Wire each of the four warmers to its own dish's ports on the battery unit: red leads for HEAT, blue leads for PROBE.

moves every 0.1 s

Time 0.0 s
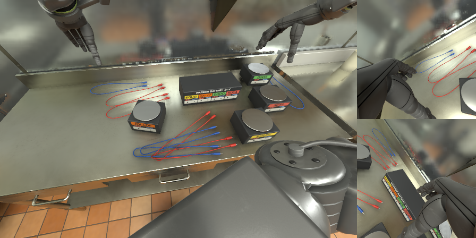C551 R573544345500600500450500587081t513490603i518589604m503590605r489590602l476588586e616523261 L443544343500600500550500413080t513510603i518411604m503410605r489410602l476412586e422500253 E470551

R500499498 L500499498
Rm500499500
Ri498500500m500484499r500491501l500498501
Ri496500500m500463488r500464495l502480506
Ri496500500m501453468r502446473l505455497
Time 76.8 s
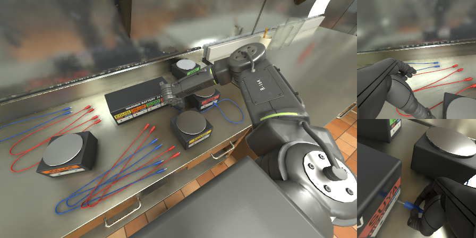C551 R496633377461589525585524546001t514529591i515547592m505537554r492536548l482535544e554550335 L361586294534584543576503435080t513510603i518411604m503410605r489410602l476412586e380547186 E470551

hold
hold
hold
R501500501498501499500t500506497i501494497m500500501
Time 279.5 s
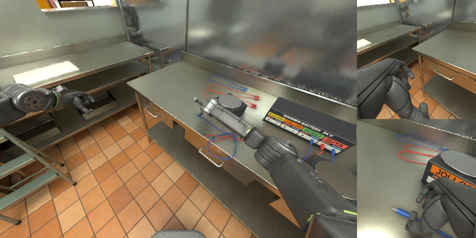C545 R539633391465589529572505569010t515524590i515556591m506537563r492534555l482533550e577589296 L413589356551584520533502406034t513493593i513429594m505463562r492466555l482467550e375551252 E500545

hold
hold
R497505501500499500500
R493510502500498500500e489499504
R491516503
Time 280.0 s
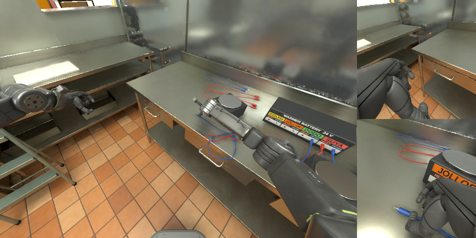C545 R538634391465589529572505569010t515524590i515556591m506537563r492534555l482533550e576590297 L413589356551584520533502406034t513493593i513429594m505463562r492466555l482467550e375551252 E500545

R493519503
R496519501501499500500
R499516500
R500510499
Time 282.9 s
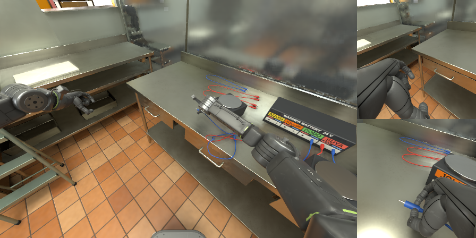C545 R536631392464589529571506571001t515529590i515548591m506537555r492535549l482534545e575588298 L413589356551584520533502406034t513493593i513429594m505463562r492466555l482467550e375551252 E500545

R502499499
hold
hold
R502484499e503491503
R504467499500501500500e507485505
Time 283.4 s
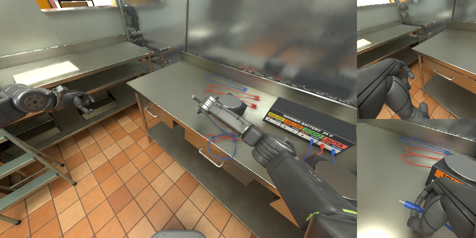C545 R536630392464589529571506571001t515528590i515548591m506537555r491535549l482534544e576588298 L413589356551584520533502406034t513493593i513429594m505463562r492466555l482467550e375551252 E500545

R514448499500503500500e514478505
R527438499499506500500e518474504
R543438498499510500500t501504499i501495498m500501499e524473501
R557444496498514500500t501505498i501495497m500501498r500501499l500500499e530467499
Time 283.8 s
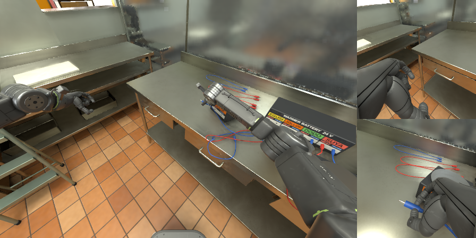C545 R541616392466589530573506568001t515528590i515548591m506537555r491535549l482534544e582580299 L413589356551584520533502406034t513493593i513429594m505463562r492466555l482467550e375551252 E500545

R568457494498516500500t501506498i501494497e537462495
R576469492498518500500t500507497i501493496r500501498e541456491
R580482488498519501500t501508497m500500499e541457488
R583491484498521501500i502492496l500501499e539460484
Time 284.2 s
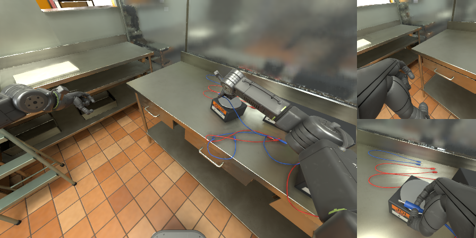C545 R564602391472590535585507552001t515529590i515547591m506538553r491536547l482534543e594568296 L413589356551584520533502406034t513493593i513429594m505463562r492466555l482467550e375551252 E500545

R583496480497521501500e536466480
R582498478497521501500t501508496e532471479
R581500474497521501500e530478477
R579500471498521501500e529482475
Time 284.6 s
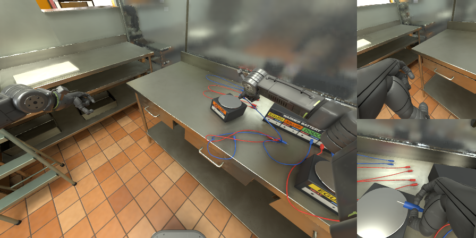C545 R587601386478590538594509534001t515529591i518547592m506538553r491536547l481535542e605558289 L412590356551584520533502406034t513493593i513429594m505463562r492466555l482467550e375551252 E500545

R577499468498521501500e527486475
R576499465498521501500e526489474
R574500462498521501500t501507497i499493496e524488472 Le501499502
R573500459498521501500t501508496i499492495e523492470
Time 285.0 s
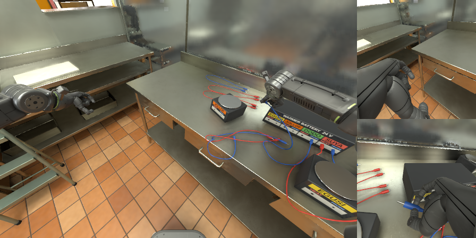C545 R615602374487591540599511508001t515529591i517547592m506538553r491536547l481535542e614554280 L412590356551584520533502406034t513493593i513429594m505463562r492466555l482467550e375551252 E500545

R570501456498521501500t502507497i500493496e522496469
R566501455498521502500i501494496e520500469
R556504458498518502500i501493496e516501474
R545506465499515501500t501506497i501494496
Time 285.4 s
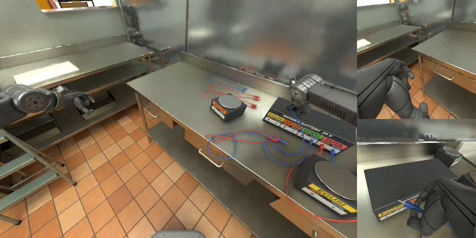C545 R636602361494591541598513486001t515529590i515547591m506538553r491536547l481535542e621553270 L412589356551584520533502406034t513493593i513429594m505463562r492466555l482467550e375551252 E500545

R528505477t500505498i501495497
R514502487t501504498i501496498
Rm500500501r500500501l501499501
Rt501504499r500499501
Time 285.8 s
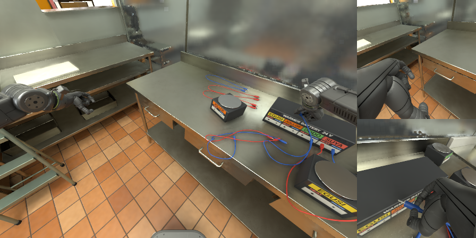C545 R643603355497591541597513478001t515528590i516547591m506538553r491536547l482535543e623553266 L412589356551584520533502406034t513493593i513429594m505463562r492466555l482467550e375551253 E500545

hold
R500499499500501500500
hold
hold
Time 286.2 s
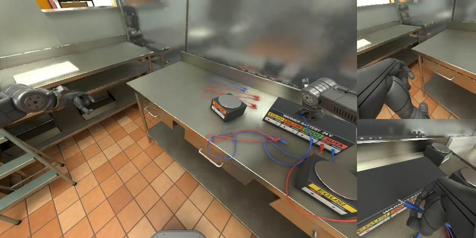C545 R643603355497591541597513478001t515528591i516547591m506538554r492535548l482534543e623553266 L412589356551584520533502406034t513493593i513429594m505463562r492466555l482467550e375551253 E500545

hold
B500494497
B500484492
B501473487
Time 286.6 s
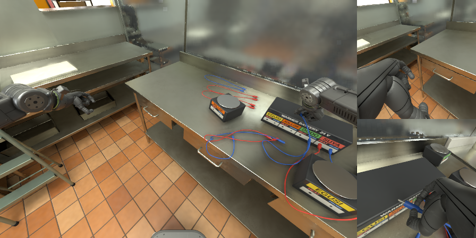C545 R644602355498591541597512477001t515528591i516547591m506538554r492535548l482534543e625553266 L413590356551584520533502406034t513493593i513429594m505463562r492466555l482467550e377551253 E500545

B501463481
B501453476
B500446473
R501500498 B500441470
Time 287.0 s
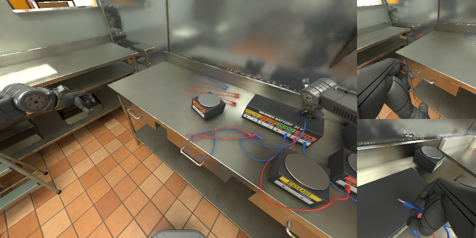C545 R644603355498591541597513477001t515528591i516547591m506538554r492535548l482534543e624553266 L413589356551584519533502406034t513493593i513429594m505463562r492466555l482467550e375551252 E500545

B500437468
B501436468
B501437469
B500440470
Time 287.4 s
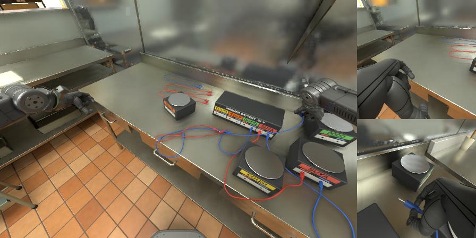C545 R643603355497591541597513477001t516528591i516547591m506538554r492535548l482534543e623553266 L412589356551584520533502406034t513493593i513429594m505463562r492466555l482467550e374551252 E500545

B500445472
B501453475
B501461480
B500471485
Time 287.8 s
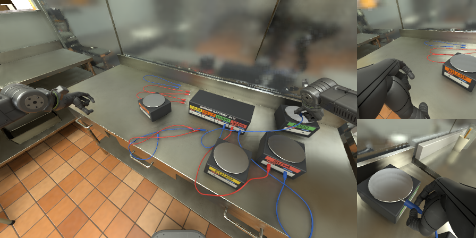C545 R643604355497591541597513477002t516528591i516547591m506538554r492535548l482534543e624553265 L412589356550584520533502406034t513493593i513429594m505463562r492466555l482467550e375551253 E500545

B500482491
hold
Rt499504497m500500501r500500501l500500501
hold
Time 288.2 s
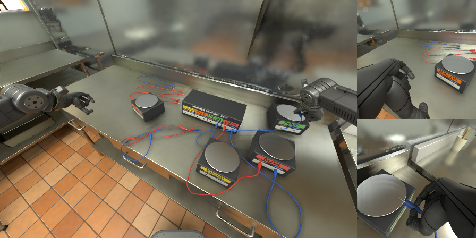C545 R642603355497591541597513478002t516528591i516547591m506538554r492535548l482534544e622553266 L412589356551584520533502406034t513493593i513429594m505463562r492466555l482467550e374551252 E500545

hold
hold
hold
hold
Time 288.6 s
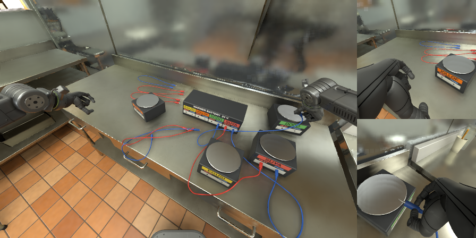C545 R643603355497591541597513477002t515528590i516547591m506538555r492535549l482534544e623553266 L413589356551584520533502406034t513493593i513429594m505463562r492466555l482467550e375551253 E500545

hold
hold
R511506488500504500500
R524516477500508501500
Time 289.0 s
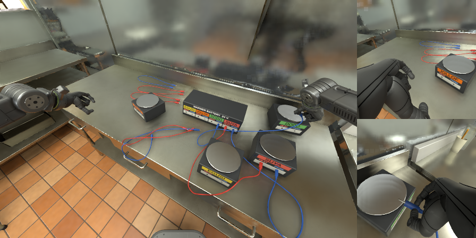C545 R643603355498591541597513477002t515528590i516547591m506538555r492535549l482534544e623553266 L413589356551584520533502406034t513493593i513429594m505463562r492466555l482467550e375551252 E500545

R532535469500511501500
R531552469500511501500
R521564477500508501500
R512568487t501505499
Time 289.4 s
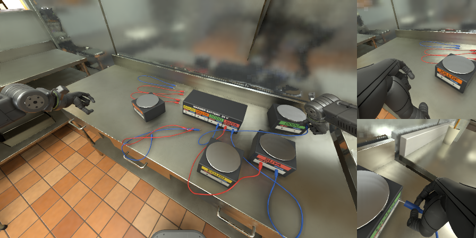C545 R653618346501591541593514466002t515528590i516547591m506538555r492535549l482534544e625558262 L412589356551584520533502406034t513493593i513429594m505463562r492466555l482467550e375551253 E500545

R504560494i501495497m500500499r500500499l500500499
R501547497t501506498i501494497e493515513
R499529498t500507497i501493496r500501498l500501499e494507510
Rt500508497m500500499e496502508
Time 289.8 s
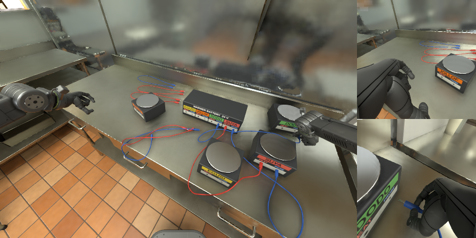C545 R654633345502591541592514465001t515528591i516547591m506538554r492535548l482534544e623562265 L412589356551584520533502406034t513493593i513429594m505463562r492466555l482467550e375551252 E500545

Rt501509496i502492495
R500501498t500506498i501494497
Rt500503499i500496498
Rm500500501r500500501
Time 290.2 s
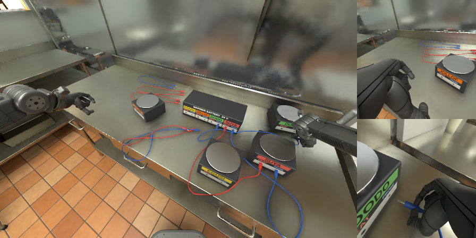C545 R654636345502591541592514465001t515529591i517547592m506538553r492536547l481535543e623563266 L412590356551584520533502406034t513493593i513429594m505463562r492466555l482467550e375551253 E500545

Rr500499501l501499501
Rt501504498
hold
R501499502t501506497i501495497
